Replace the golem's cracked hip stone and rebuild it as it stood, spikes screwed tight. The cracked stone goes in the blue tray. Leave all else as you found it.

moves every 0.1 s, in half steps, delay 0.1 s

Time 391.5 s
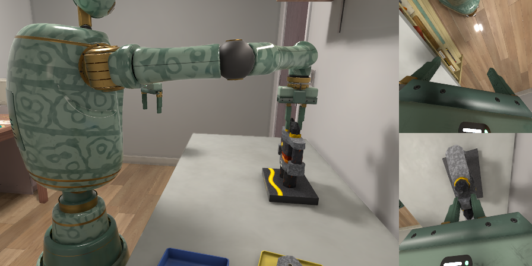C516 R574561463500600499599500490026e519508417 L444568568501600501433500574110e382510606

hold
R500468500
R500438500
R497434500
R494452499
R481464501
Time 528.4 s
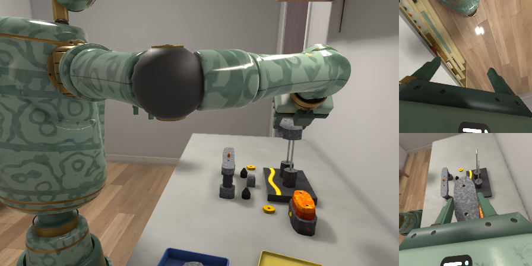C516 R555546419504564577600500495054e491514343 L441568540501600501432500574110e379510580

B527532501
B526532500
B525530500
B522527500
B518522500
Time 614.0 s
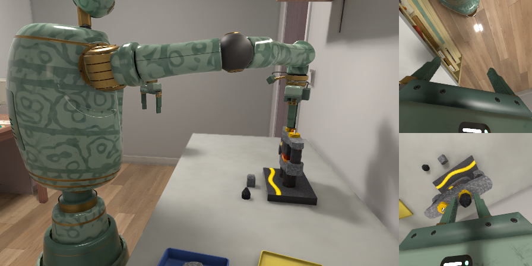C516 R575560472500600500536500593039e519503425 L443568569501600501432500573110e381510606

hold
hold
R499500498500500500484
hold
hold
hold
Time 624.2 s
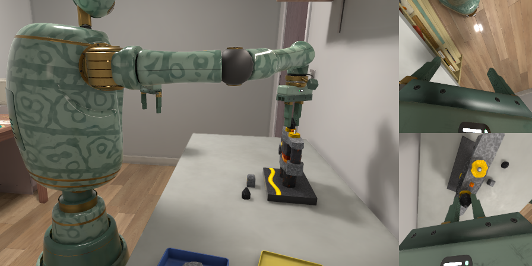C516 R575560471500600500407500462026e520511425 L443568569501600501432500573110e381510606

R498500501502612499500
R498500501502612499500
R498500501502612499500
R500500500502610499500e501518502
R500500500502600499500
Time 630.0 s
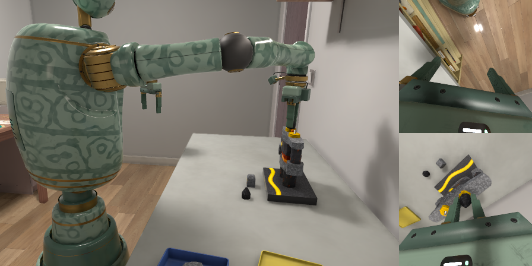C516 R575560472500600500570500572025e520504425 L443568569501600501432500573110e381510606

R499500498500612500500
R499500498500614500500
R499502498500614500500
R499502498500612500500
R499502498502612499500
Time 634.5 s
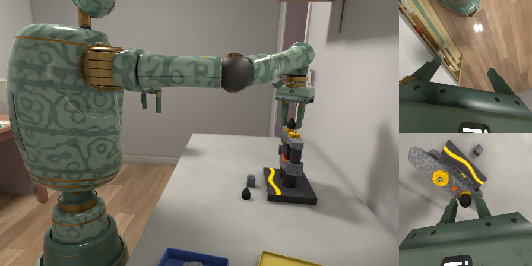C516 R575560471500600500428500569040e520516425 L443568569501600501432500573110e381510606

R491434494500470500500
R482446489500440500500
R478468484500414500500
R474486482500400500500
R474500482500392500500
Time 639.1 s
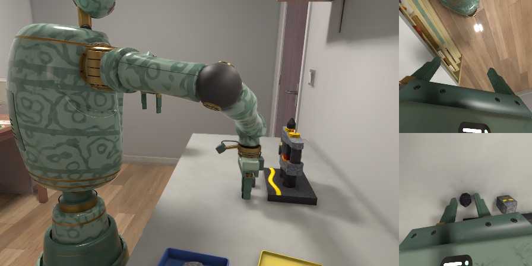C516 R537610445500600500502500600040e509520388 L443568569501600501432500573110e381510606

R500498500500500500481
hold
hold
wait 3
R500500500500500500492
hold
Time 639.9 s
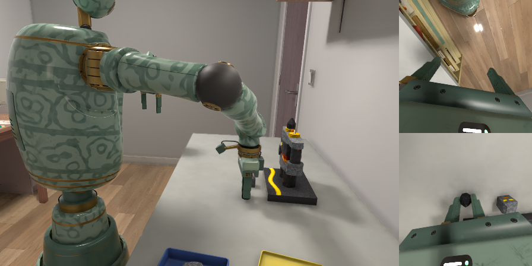C516 R537610445500600500502500600025e509520388 L443568569501600501432500573110e381510606

hold
R500500500500500500504
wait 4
R500492500
R500478500
R500446500
R503418500
R514398502500502500500
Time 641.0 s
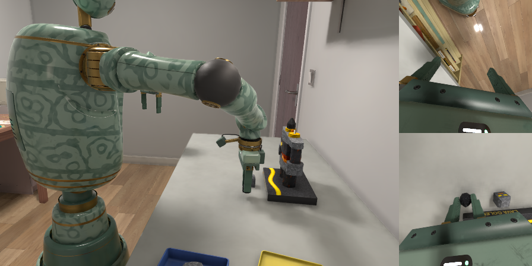C516 R537599445500600500502500600025e507517385 L443568569501600501432500573110e381510606

R524392505
R533392508498502501500
R543396511498504501500
R554400515
R563406518499504498500
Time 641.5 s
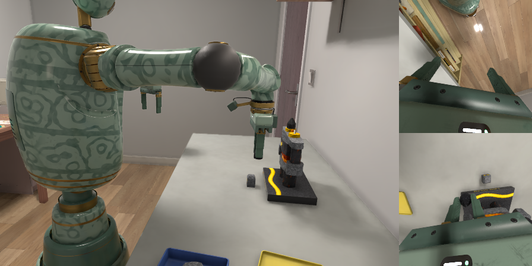C516 R547572447499600500504500600025e508509387 L443568569501600501432500573110e381510606

R573416518499506498500
R580424520500506500500
R587434523500506500500
R589442523499506498500
R573460518
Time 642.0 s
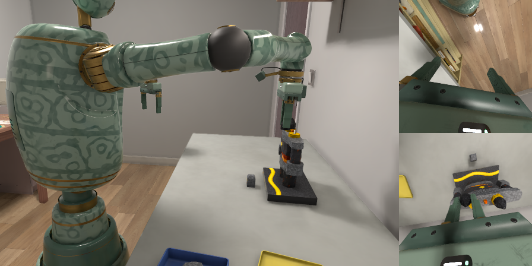C516 R568553453499600500510500600025e515501404 L443568569501600501432500573110e381510606

R552476514500502497500
R526490505500502497500
hold
R500500500
hold
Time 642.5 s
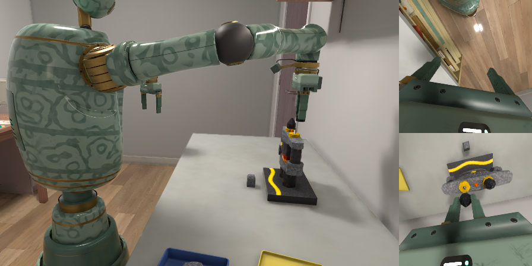C516 R575550454500600500511500599025e517499412 L443568569501600501432500573110e381510606

hold
hold
hold
R492510499
R487522500
R486528501
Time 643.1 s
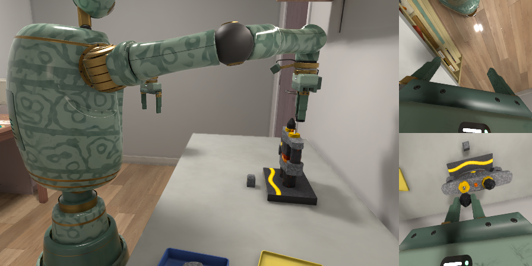C516 R575551455500600500511500599025e517500411 L443568569501600501432500573110e381510606

R488528501
R493516500
R496506501
R497504500
R499506498
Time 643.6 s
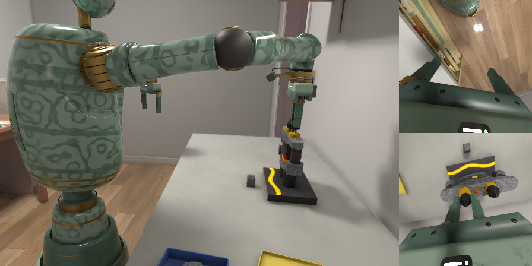C516 R573556455500600500511500599025e517502409 L443568569501600501432500573110e381510606

R499508498
R500508500
hold
hold
hold
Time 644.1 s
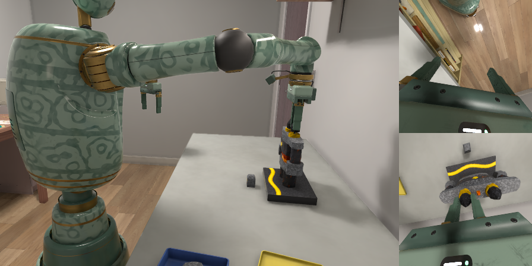C516 R573558455500600500511500599025e517503409 L443568569501600501432500573110e381510606

R500506500
R500512500500506500500
R500510500500534500500
R500506500500566500500
R500506500500592500500
R500506500500604500500
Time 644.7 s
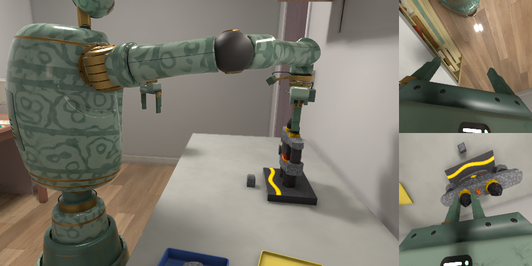C516 R572559455500600500534500594025e517504409 L443568569501600501432500573110e381510606

R500506500500610500500
R500506500500612500500
R500506500500612500500
R500506500501612502500
R500506500503612500500
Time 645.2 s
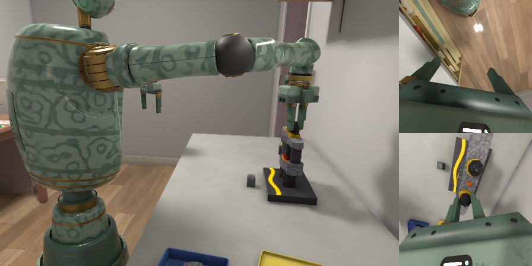C516 R573559455500600500599500515025e517506409 L443568569501600501432500573110e381510606

R499506498502612499500
R499506498500614500500
R497506500500614500500
R497506500500612500500
R497506500502612499500e499504496
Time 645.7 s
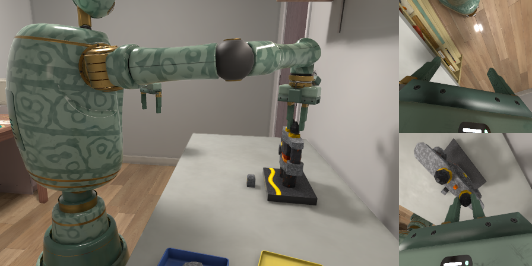C516 R573559455500600500566500425025e518508409 L443568569501600501432500573110e381510606

R497506500502612499500
R497506500501612502500
R497506500501612502500
R497506502501612502500
R497506502503612500500
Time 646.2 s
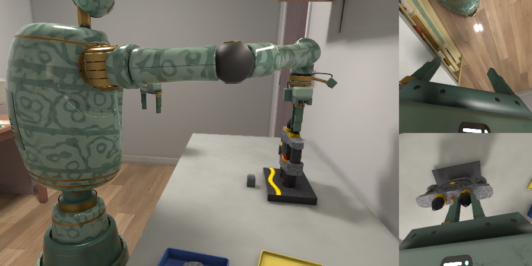C516 R573559455501600499472499404025e518510409 L443568569501600501432500573110e381510606

R497506502503612500500
R497506502503612500500
R497506502503612500500
R497506502504612499500
R498506504504612499500
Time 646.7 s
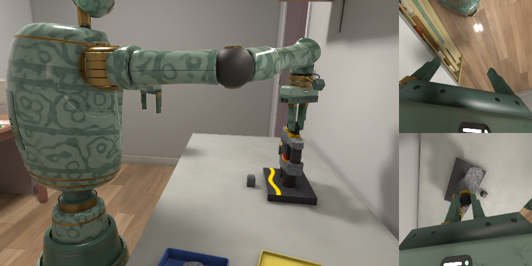C516 R573559454500600499404499473025e518512409 L443568569501600501432500573110e381510606

R500506503502612499500
R500506503502612499500
R500506503502612499500
R500506503502610499500
R500506503502602499500
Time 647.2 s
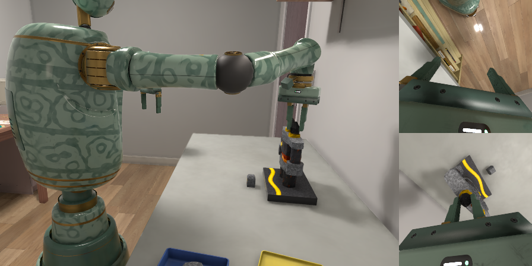C516 R573559455499600499425500567025e518516410 L443568569501600501432500573110e381510606

R500506503502586499500
R501506502502552499500
hold
R501506502
hold
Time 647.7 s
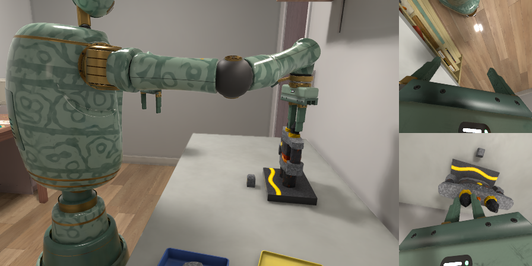C516 R572559455500600500467500594025e518517410 L443568569501600501432500573110e381510606

R501506502500502500514
hold
hold
hold
R497498500502494499500
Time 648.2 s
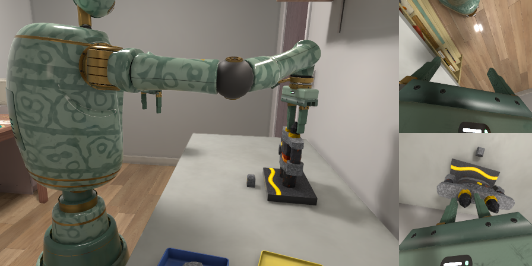C516 R573560455499600500467500595039e518517410 L443568569501600501432500573110e381510606

R499498498502466499500
R500500500500434500500
R500498500499408498500
R498498501499396498500
R499498498500390500500
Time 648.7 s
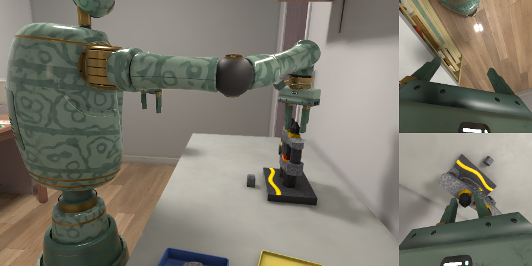C516 R573560455500600500419500558039e518515409 L443568569501600501432500573110e381510606

R499500498498390501500
R500498500500390500500
R498498501499388498500
R499498498499390498500
R499500498500390500500
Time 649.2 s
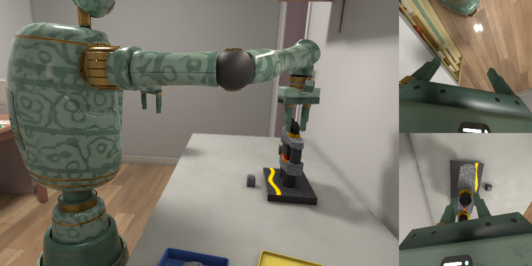C516 R573560455500600500407500463039e518512408 L443568569501600501432500573110e381510606

R500498500500390500500
R500498500500390500500
R498498501500390500500
R497500500500390500500
R500498500499388498500
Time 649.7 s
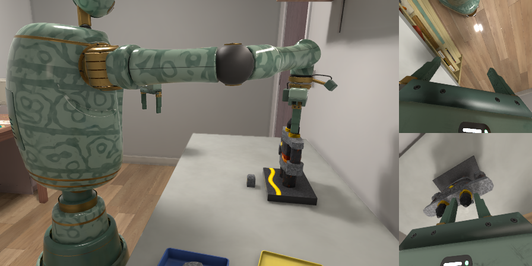C516 R573560455500600500481500402039e518509408 L443568569501600501432500573110e381510606

R499498498499390498500
R500498500500390500500
R499498498500390500500
R500498500500390500500
R500498500500390500500
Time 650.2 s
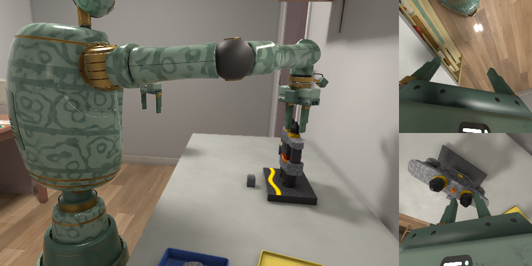C516 R573560455500600500566500425039e517507408 L443568569501600501432500573110e381510606

R497500500500390500500
R499500498500390500500
R499498498500390500500
R500498500500390500500
R500498500500388500500
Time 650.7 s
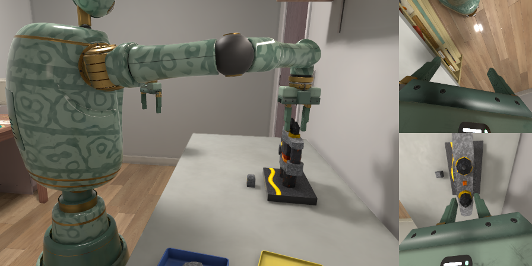C516 R573560455500600500597500525039e517505409 L443568569501600501432500573110e381510606

R500500500499392498500
R499500498499400498500
R497498500500416500500
R499498498500450500500
R500498500500480500500
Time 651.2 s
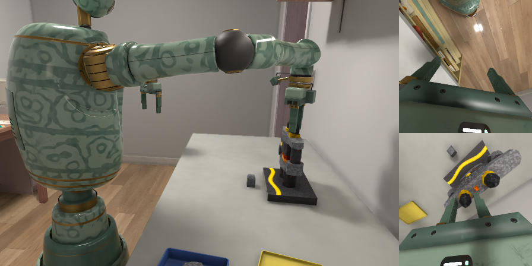C516 R573560455500600500551500586039e517503409 L443568569501600501432500573110e381510606

hold
hold
R499500498500502500484
hold
hold
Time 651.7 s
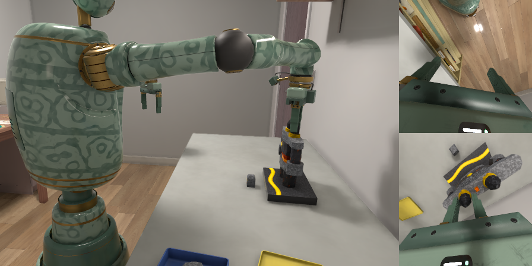C516 R573559455500600500550500587026e517503409 L443568569501600501432500573110e381510606

hold
R500500500500506500500
R500500500500534500496
R500500500500566500500
R500500500500590500500
R500500500500604500500
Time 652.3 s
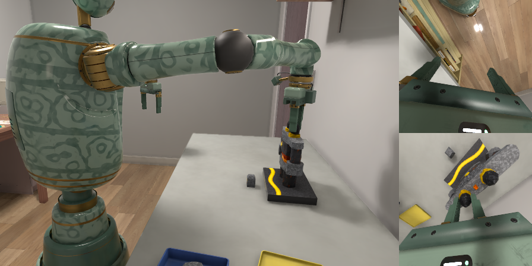C516 R573560455500600500575500566026e517504409 L443568569501600501432500573110e381510606

R498500501500610500500
R498500501500610500500
R498500501502610499500
R498500501502612499500
R498500501502612499500
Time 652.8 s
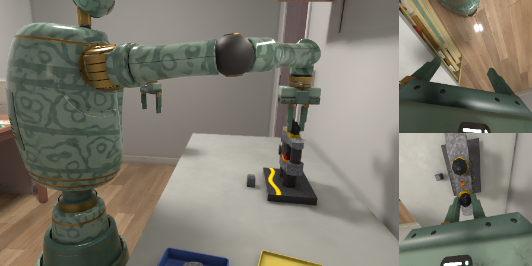C516 R573560455500600500597500474026e517506409 L443568569501600501432500573110e381510606

R498500501502610499500
R498500501502610499500
R498500501502610499500
R498500501503610500500
R498500501503610500500
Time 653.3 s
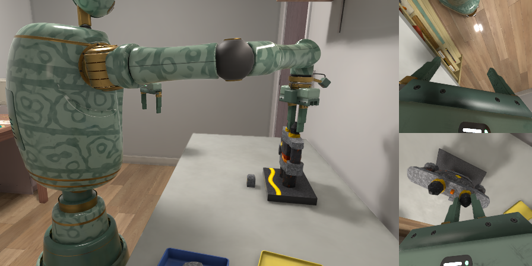C516 R573560455500600500530500405026e517508408 L443568569501600501432500573110e381510606

R498502501503612500500
R498502501503610500500
R498502501503610500500
R498502501503612500500
R498502501502612499500
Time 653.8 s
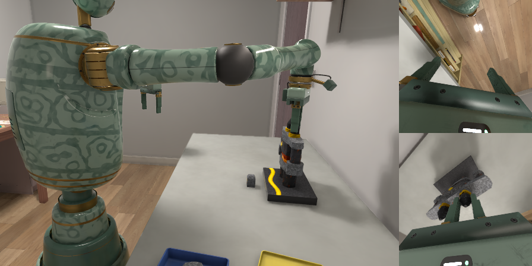C516 R573560455500600499436499423026e518511409 L443568569501600501432500573110e381510606

R498502501502610499500
R498502501502610499500
R498502501502612499500
R498500501502610499500
R500500503502610499500
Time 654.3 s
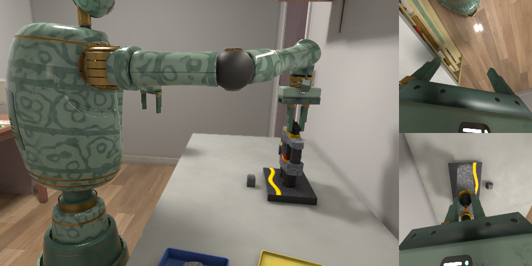C516 R573560455499600499400499504026e518513409 L443568569501600501432500573110e381510606

R500500503502610499500
R500500503500608497500
R498500501500598497500
R500500500500584497500
R500500500502552499500
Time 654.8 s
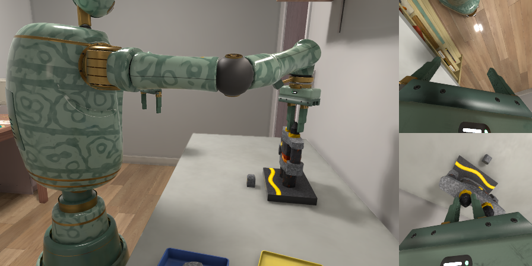C516 R573560455500600500453500588026e518517409 L443568569501600501432500573110e381510606

hold
hold
R500500503500500500500
hold
hold
R500500500500500500513
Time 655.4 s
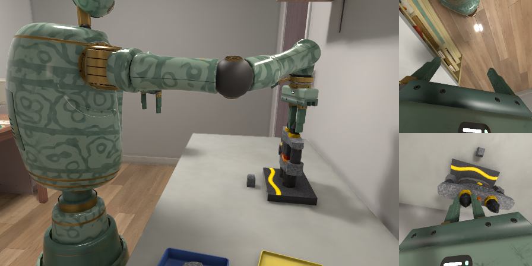C516 R573560455500600500467500595026e518517410 L443568569501600501432500573110e381510606

hold
R500500500
hold
R499498498500494500500
R500500500500464500500
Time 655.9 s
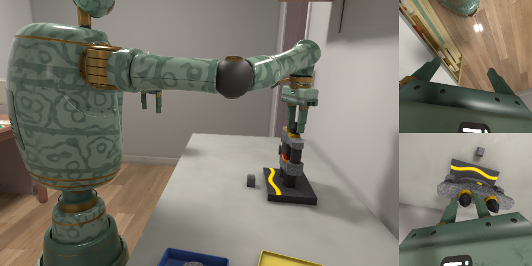C516 R573560455499600500466500594039e518517410 L443568569501600501432500573110e381510606

R500500500499432498500
R497498500499408498500
R499498498500394500500
R499498498500388500500
R500498500500386500500
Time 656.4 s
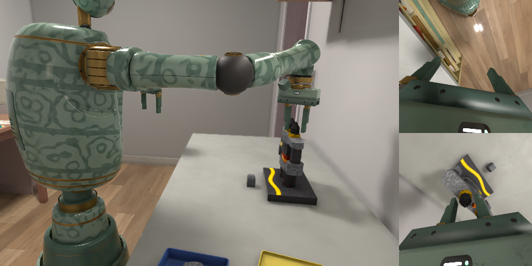C516 R573560455500600500408500539039e518514409 L443568569501600501432500573110e381510606

R498498501500388500500
R498498501500388500500
R499500498500388500500
R500500500500386500500
R500498500499388498500
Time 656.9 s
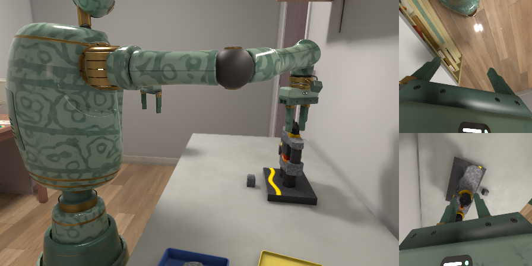C516 R573560455500600500413500451039e518512409 L443568569501600501432500573110e381510606

R500498500499388498500
R499498498500386500500
R497498500500386500500
R498498501500388500500
R500500500500388500500
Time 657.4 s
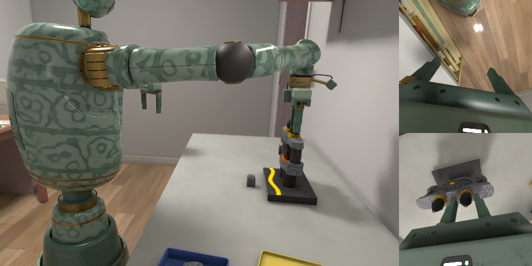C516 R573560455500600500507500400039e518508408 L443568569501600501432500573110e381510606

R500498500500388500500
R499498498499388498500
R499498498500386500500
R499500498500388500500
R498500501500388500500
